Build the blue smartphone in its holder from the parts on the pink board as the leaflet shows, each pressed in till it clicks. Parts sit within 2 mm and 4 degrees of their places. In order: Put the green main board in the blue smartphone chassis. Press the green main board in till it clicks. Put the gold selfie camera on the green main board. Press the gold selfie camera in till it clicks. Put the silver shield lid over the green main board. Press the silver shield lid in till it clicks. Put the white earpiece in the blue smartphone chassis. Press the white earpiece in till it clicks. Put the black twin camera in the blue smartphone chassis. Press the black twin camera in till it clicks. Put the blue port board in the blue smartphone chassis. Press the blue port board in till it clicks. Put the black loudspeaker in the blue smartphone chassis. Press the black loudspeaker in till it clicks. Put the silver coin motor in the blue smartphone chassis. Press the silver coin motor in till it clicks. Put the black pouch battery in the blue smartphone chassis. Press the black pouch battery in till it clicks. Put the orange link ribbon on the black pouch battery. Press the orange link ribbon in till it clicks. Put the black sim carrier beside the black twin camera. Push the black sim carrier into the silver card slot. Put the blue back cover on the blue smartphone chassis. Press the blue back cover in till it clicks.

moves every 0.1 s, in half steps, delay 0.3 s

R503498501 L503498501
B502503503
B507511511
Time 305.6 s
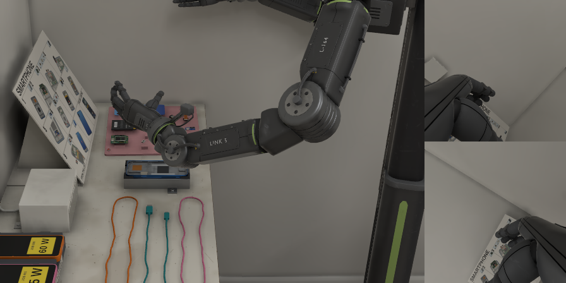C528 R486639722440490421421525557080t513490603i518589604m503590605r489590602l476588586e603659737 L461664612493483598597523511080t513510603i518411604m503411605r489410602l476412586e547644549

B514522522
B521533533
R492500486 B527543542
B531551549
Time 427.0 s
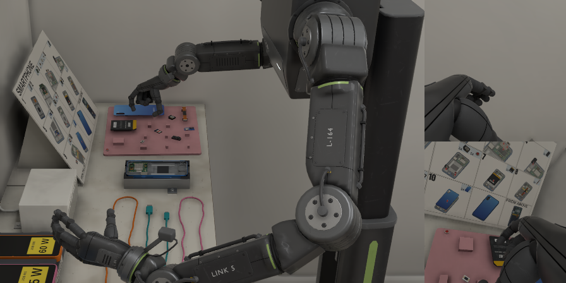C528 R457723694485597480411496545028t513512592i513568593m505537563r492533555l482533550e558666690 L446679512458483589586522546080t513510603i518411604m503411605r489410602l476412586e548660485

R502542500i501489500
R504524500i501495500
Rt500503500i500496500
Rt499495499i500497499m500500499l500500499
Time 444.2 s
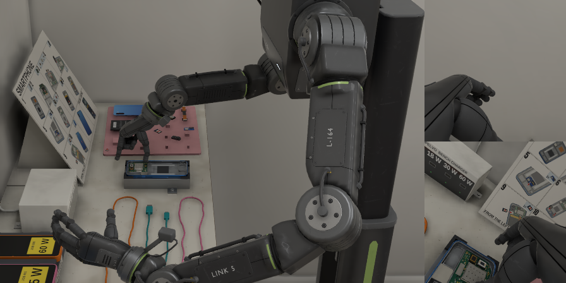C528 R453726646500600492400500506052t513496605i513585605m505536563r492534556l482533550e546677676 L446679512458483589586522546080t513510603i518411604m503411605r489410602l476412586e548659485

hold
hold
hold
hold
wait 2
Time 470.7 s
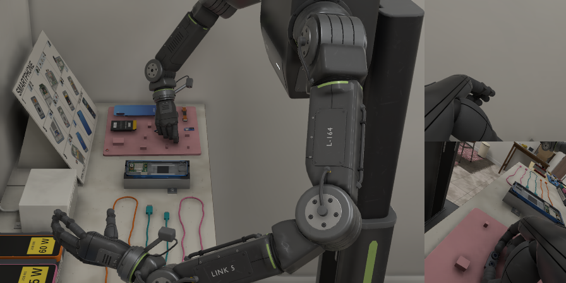C528 R479740695519598499504499400013t514521591i514556592m505536557r492534552l482534546e508638709 L446679512458483589586523546080t513510603i518411604m503411605r489410602l476412586e548659485

Rt499496500i499506500m500500501r500500501l500500501
Rt499498500i499504500m500500503r500500502
Rm500500504r500499502l501499502
Ri500500499r500500502l501499502
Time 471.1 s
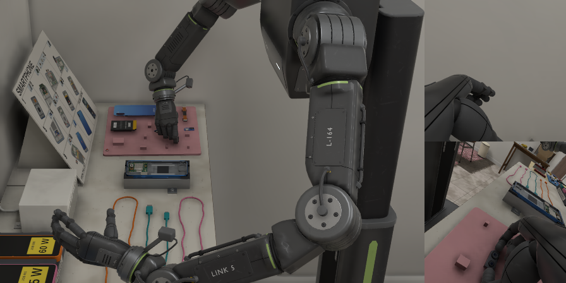C528 R479740695519598499504499400019t514517591i514560592m505536557r492534552l482534547e508638709 L445679512458483589586523546080t513510603i518411604m503411605r489410602l476412586e548659485

R502498500m500500502r500500502l500499502
R502492500
R502486500m500500501l500500501
R502486500
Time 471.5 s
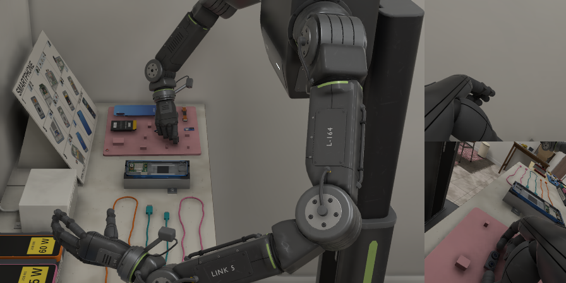C528 R479740695519598500504499400021t513516591i514562591m505536561r492534555l482532549e508638709 L446679512458483589586523546080t513510603i518411604m503411605r489410602l476412586e548659485

hold
hold
hold
R500480500
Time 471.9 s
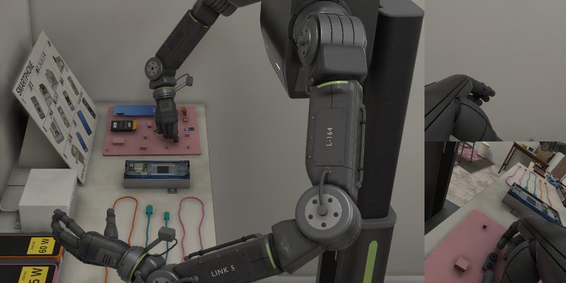C528 R479738695519598500504499400021t513516591i514562591m505536562r492534555l482533550e509637710 L446679512458483589586523546080t513510603i518411604m503411605r489410602l476412586e548659485

R498464498500500498500
R488456499500500494500
R480464499498502490500
R480486501498502490500
R488506501
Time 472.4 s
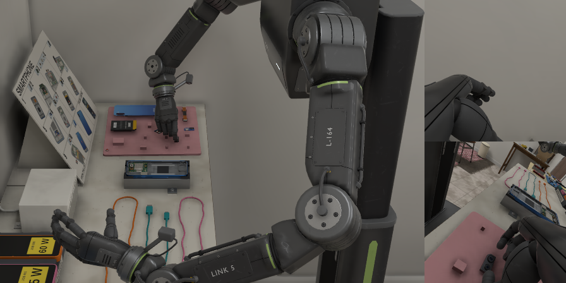C528 R478734695520598500504499400021t513516591i514562591m505536562r492534555l482533550e510634711 L446679512458483589586523546080t513510603i518411604m503411605r489410602l476412586e548659485

R496514498
hold
hold
hold
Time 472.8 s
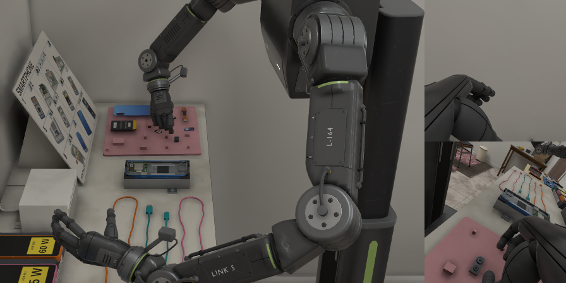C528 R476733695524597498503497400021t513516591i514562591m505536562r492534555l482533550e507636709 L445679512458483589586522546080t513510603i518411604m503411605r489410602l476412586e548659485

hold
hold
R512504499500502500500
R522512501498504500500
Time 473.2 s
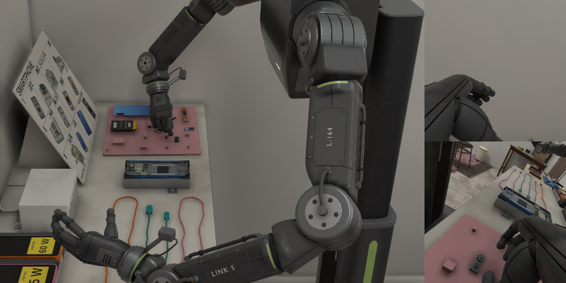C528 R476734695524597498503497400021t513516591i514562591m505536562r492534555l482533550e507636709 L446679512458483589586523546080t513510603i518411604m503411605r489410602l476412586e549659485

R526522501
R520530501
R512530499500502502500
R506524500
R504514498
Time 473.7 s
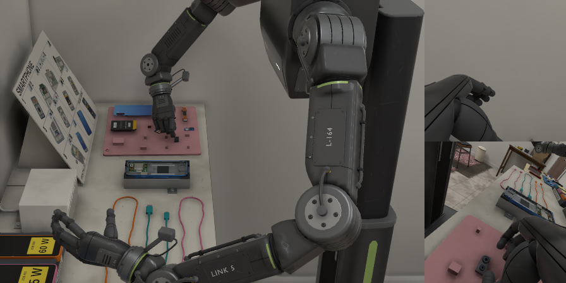C528 R479737695524597497502496400021t513516591i514562591m505536562r492534555l482533550e508638709 L446679512458483589586523546080t513510603i518411604m503411605r489410602l476412586e549659485

R502506498
hold
hold
hold
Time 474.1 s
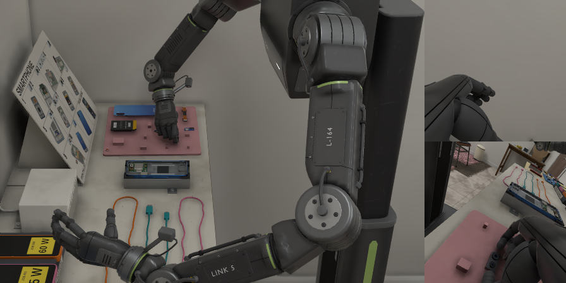C528 R479740695524597497501497400021t513516591i514562591m505536562r492534555l482533550e508640707 L446679512458483589586523546080t513510603i518411604m503411605r489410602l476412586e548659485

R502500500
Rt500500499
R502502500
hold
Rt500502500i500497500
Rt500504501i500495500
hold
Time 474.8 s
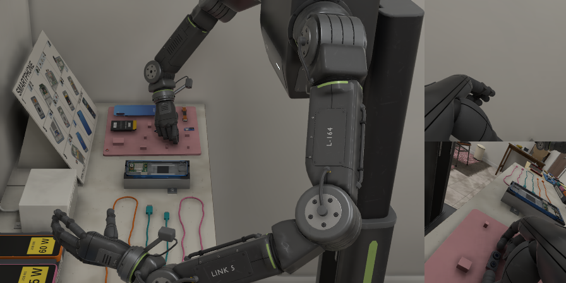C528 R479740695524597497501497400020t514516590i514562591m505536562r492534555l482533550e508640707 L446679512458483589586523546080t513510603i518411604m503411605r489410602l476412586e548659485

Rt500504500i500495500
Rt500504500i500495500
Ri501495500
Rt500499500i500499500
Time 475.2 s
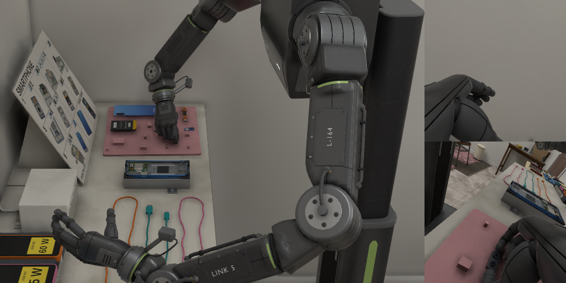C528 R479740695523597497501497400015t514519590i514556591m505536562r492534555l482533550e508640707 L446679512458483589586523546080t513510603i518411604m503411605r489410602l476412586e548659485

Rt500502500i500498499m500500499r500500499l500500499
Rm500500498r500500498l501500498
Rt500503499m500500497
Ri501497499r500500498l501501498
Rt500502499m500500498r500500498
Rl500501499
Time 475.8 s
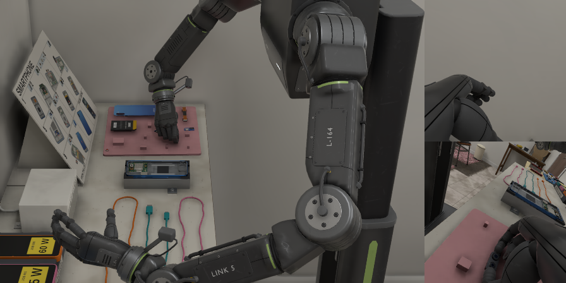C528 R479740695523597497501497400013t514520591i514555592m505536561r492534554l482533548e508640707 L446679512458483589586523546080t513510603i518411604m503411605r489410602l476412586e548659485

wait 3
R502492498
R502482498
R502464500
R502454500
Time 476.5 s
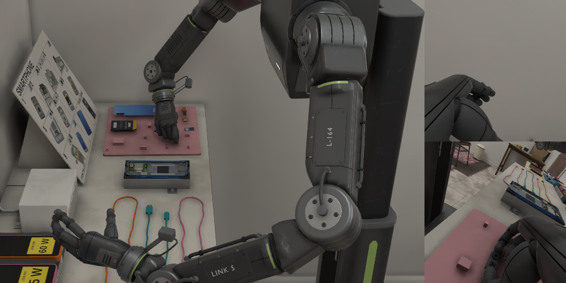C528 R479740695524597497501497400013t514520591i515555592m505536558r492534552l482534547e508640707 L446679512458483589586523546080t513510603i518411604m503411605r489410602l476412586e548659485

R502462500500496502500
R502480498502494506500
R502508496
R502528498
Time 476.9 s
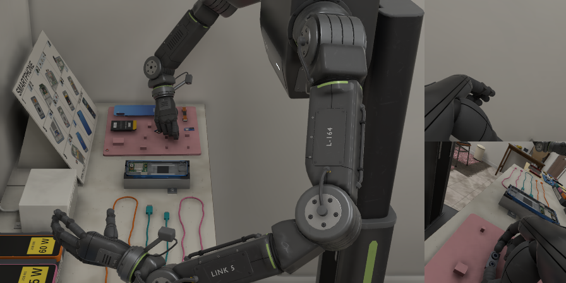C528 R479735695523597497501497400013t514520591i515556592m505536558r492534552l482534547e510635711 L446679512458483589586523546080t513510603i518411604m503411605r489410602l476412586e549659485

R502536498
R502530500
R502518500
hold
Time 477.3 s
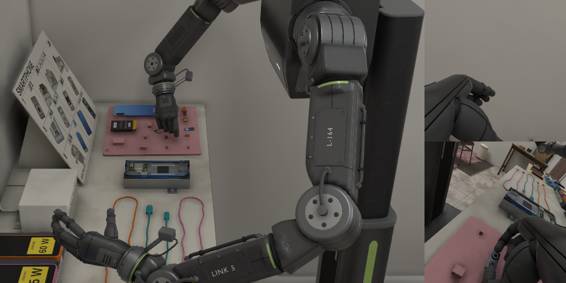C528 R479736694521598499504498400013t514520591i515556592m505536558r492534552l482534547e510637710 L446679512458483589586523546080t513510603i518411604m503411605r489410602l476412586e548659485

R502502500
hold
hold
R502500500502500502500
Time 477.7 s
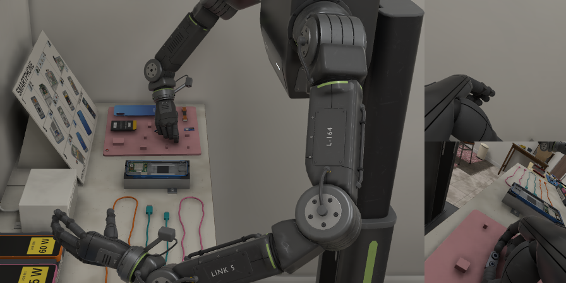C528 R479740694521598499504498400013t514520591i515556592m505536558r492534552l482534547e509639708 L446679512458483589586523546080t513510603i518411604m503411605r489410602l476412586e549659485

R502502500i500497499m500500499
Rt500501500i500499500m500500499
Rt500499500i500501500m500500501
Rt500498500m500500501
Rt500497500i500502500
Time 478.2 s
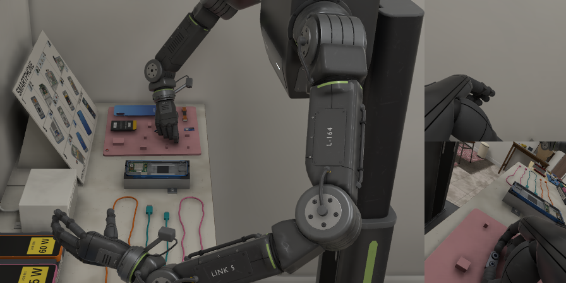C528 R479740694520598500504499400013t515521591i515556592m505536557r492534552l482534547e509639709 L446679512458483589586523546080t513510603i518411604m503411605r489410602l476412586e548659485

Rt500497500i500503500
Rt499496500i499506500r500500501
Rt499498500m500500502r500500502l500500501
Rm500500503
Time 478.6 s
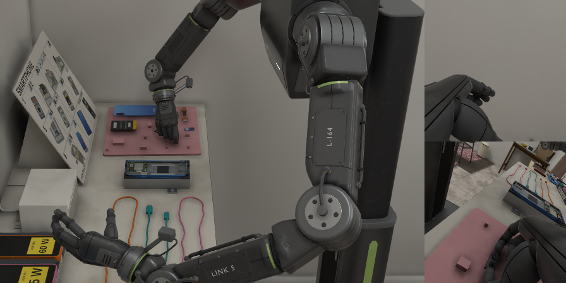C528 R479740695520598500504499400017t514517591i515559592m505536558r492534552l482534547e509639709 L445679512458483589586523546080t513510603i518411604m503411605r489410602l476412586e548659485

Rm500500503r500500502l500500501
Rr500500502l500500501
R500492500l500500501
R502486500l500500501
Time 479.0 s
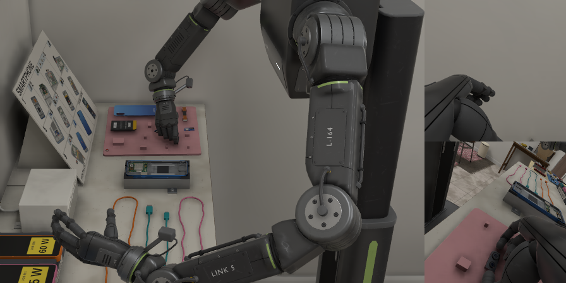C528 R479740694520598500504499400021t514516591i514563592m505536562r492534554l482534548e509639709 L446679512458483589586523546080t513510603i518411604m503411605r489410602l476412586e548659485

R502484500m500500501
hold
hold
Rl500499501
hold
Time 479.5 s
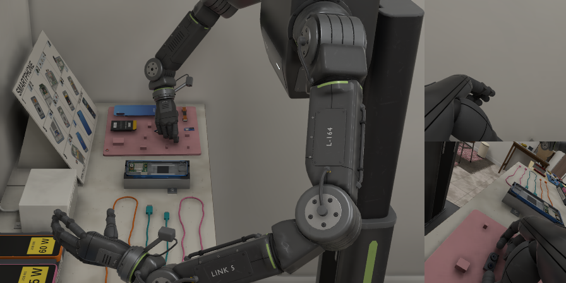C528 R479738695520598500504499400021t514516591i514563592m505536562r492534555l482534549e510637710 L446679512458483589586523546080t513510603i518411604m503411605r489410602l476412586e548659485

hold
R500482498
R496466498500502498500
R486458501498502496500
R478464501498502492500
R480486501
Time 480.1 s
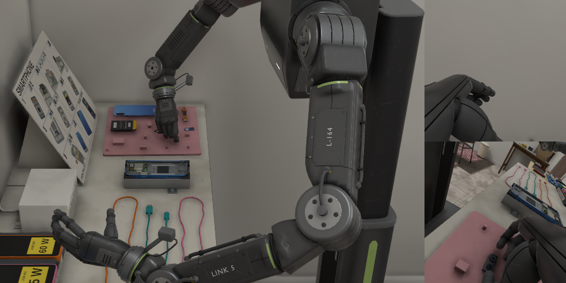C528 R479736694521598500504499400021t514516591i514563592m505536563r492534555l482533550e510636711 L445679512458483589586523546080t513510603i518411604m503411605r489410602l476412586e548659485

R488506501498500496500
R498514498
R502510500
hold
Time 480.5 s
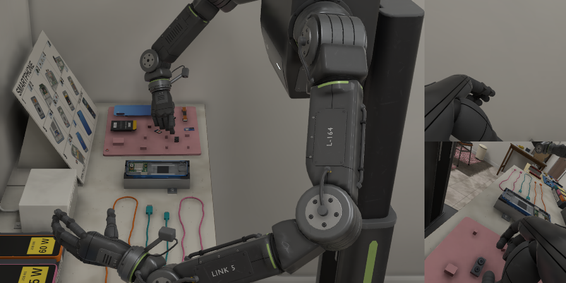C528 R476732695524597499503498400021t514516591i514563592m505536563r492534555l482533550e509635710 L445679512458483589586522546080t513510603i518411604m503411605r489410602l476412586e548659485

hold
hold
hold
R512504499
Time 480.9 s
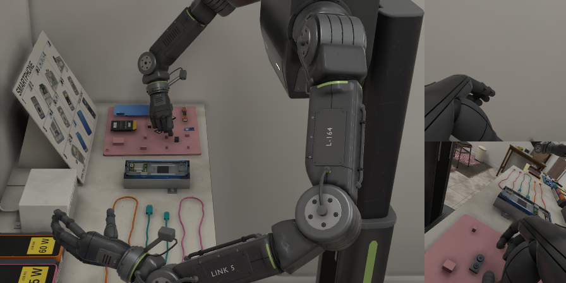C528 R476734695524597498503497400021t514516591i514563592m505536563r492534555l482533550e508637709 L446679512458483589586523546080t513510603i518411604m503411605r489410602l476412586e549659485

R520510499500502500500
R524522499
R520528499
R514530499
R506524500e489518486
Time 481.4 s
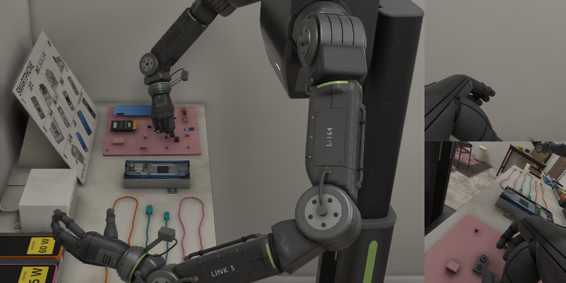C528 R478736695524597498502497400021t514516591i514563592m505536563r492534555l482533550e509637709 L446679512458483589586523546080t513510603i518411604m503411605r489410602l476412586e549659485

R504516500
hold
hold
hold
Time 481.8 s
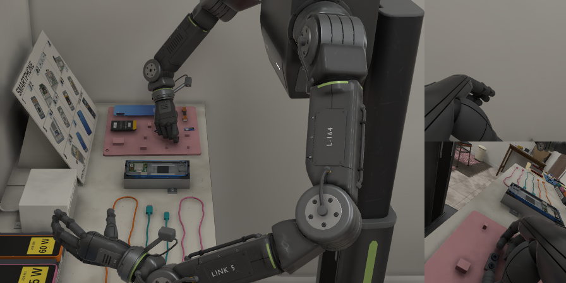C528 R479740694524597498502497400021t514516591i514563592m505536563r492534555l482533550e508640707 L445679512458483589586523546080t513510603i518411604m503411605r489410602l476412586e548659485

hold
R502500500500502500500
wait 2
Rt500503500i500497499
Rt501505500i501494499
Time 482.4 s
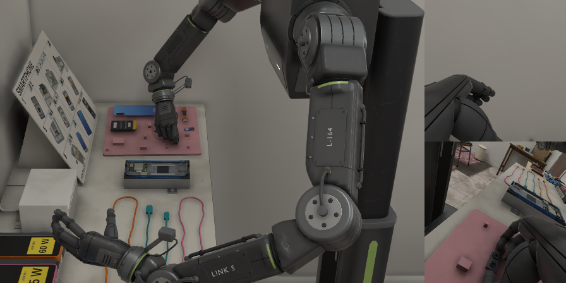C528 R479740695524597498501497400021t513516590i514563592m505536563r492534555l482533550e508640707 L446679512458483589586523546080t513510603i518411604m503411605r489410602l476412586e549659485

hold
Ri500495500
Rt500502500i500496500
Rt500502500i500501500
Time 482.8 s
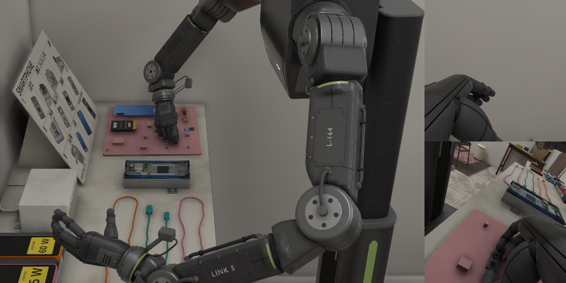C528 R479740695524597498501497400016t514518590i514559591m505536563r492534555l482533550e508640707 L446679512458483589586523546080t513510603i518411604m503411605r489410602l476412586e549660485

Rt499500499i500499499m500500499
R502502500t500500499i500498499m500500498r500500498l501500498
Rt500501500i500496500m500500497
Rm500500497r500500497
Rl500501498
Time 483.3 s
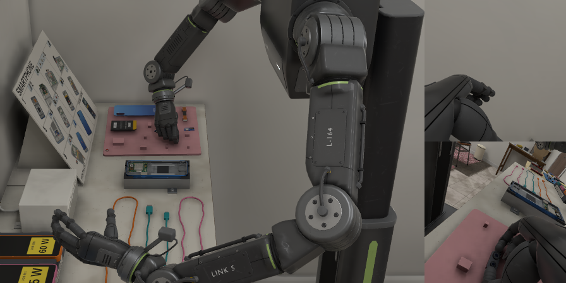C528 R479740695524597498501497400013t514520590i514556591m505536562r492534555l482533549e508640707 L446679512458483589586523546080t513510603i518411604m503411605r489410602l476412586e549660485

R502502500m500500498
Rr500501499
hold
hold
hold
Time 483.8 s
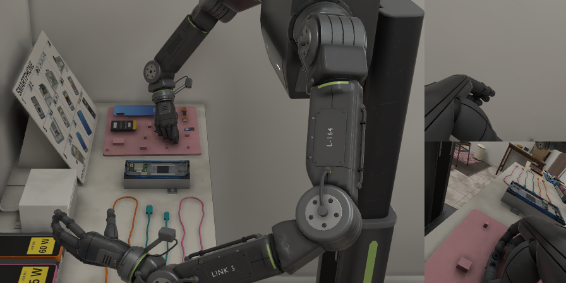C528 R479740695524597498501497400013t514520591i514556592m505536558r492535552l482534546e508640707 L446679512458483589586523546080t513510603i518411604m503411605r489410602l476412586e548660485

R502492500
R502482500
R502466500
R502454500
R502462500502498502500
R502480500502496504500
R502508498
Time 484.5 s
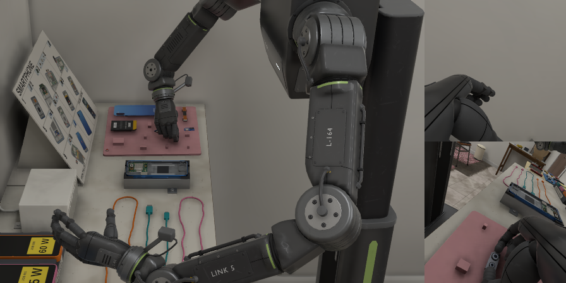C528 R479736695524597498501497400013t514520591i514555592m505536558r492535551l482534546e509637710 L445679512458483589586523546080t513510603i518411604m503411605r489410602l476412586e549660485

R502528500502498502500
R502534498
R502530498
R502518500
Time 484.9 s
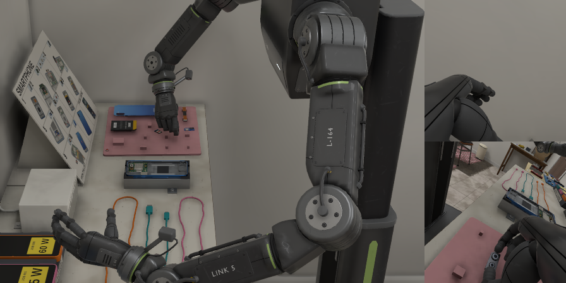C528 R479735695522597499503499400013t514520591i514555592m505536558r492535551l482534546e510636711 L446679512458483589586523546080t513510603i518411604m503411605r489410602l476412586e549660485

hold
hold
hold
hold
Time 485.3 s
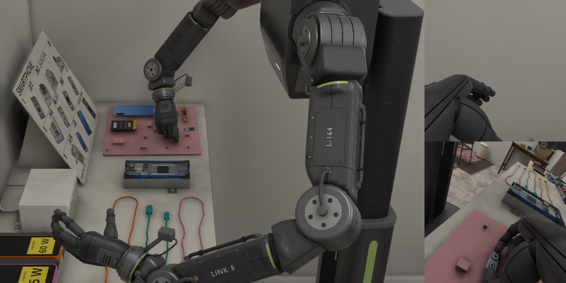C528 R479739695522597500503499400013t514520591i514555592m505536558r492535551l482534546e509639708 L445679512458483589586523546080t513510603i518411604m503411605r489410602l476412586e549659485

R502500498
hold
Ri500499500
R502500498t500499500i500501500
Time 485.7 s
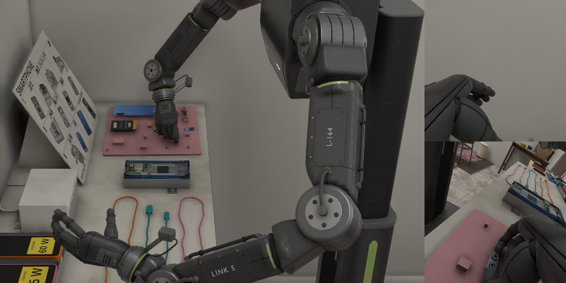C528 R479740695522597500503499400013t514520591i514555592m505536558r492535551l482534546e509639708 L446679512458483589586523546080t513510603i518411604m503411605r489410602l476412586e549659485

Rt500498500i500502500
Rt500497500i500503500
Rt499496500i499505500m500500501r500500501l500500501
Ri499506500m500500503r500500502
